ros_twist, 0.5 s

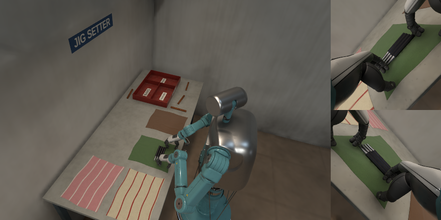R 372 -76 15, 0 0 -100, 99 15 0, 40, tips 15 19 124, 21 74 125, 4 74 125. L 375 94 15, 0 0 -100, -99 13 0, 40, tips 15 -19 124, 21 -74 125, 4 -74 125. Base. Camera 168 943 1292, 20 -73 -66, -95 -31 6

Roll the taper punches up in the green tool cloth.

right_twist: {linear: {x: 0.006, y: 0.001, z: 0.000}, angular: {x: 0.00, y: 0.00, z: 0.00}}
right_gripper: {position: 0.005}
right_thumb: {thumb_x: 0.004, thumb_y: 0.055, thumb_z: -0.017}
right_index: {index_x: -0.001, index_y: -0.034, index_z: -0.009}
right_middle: {middle_x: 0.000, middle_y: -0.019, middle_z: -0.005}
left_twist: {linear: {x: 0.005, y: -0.001, z: 0.000}, angular: {x: 0.00, y: 0.00, z: 0.00}}
left_gripper: {position: 0.007}
left_thumb: {thumb_x: 0.003, thumb_y: -0.053, thumb_z: -0.015}
left_index: {index_x: -0.001, index_y: 0.036, index_z: -0.009}
left_middle: {middle_x: 0.001, middle_y: 0.019, middle_z: -0.005}
cmd_vel: {linear: {x: 0.000, y: 0.000}, angular: {z: 0.000}}
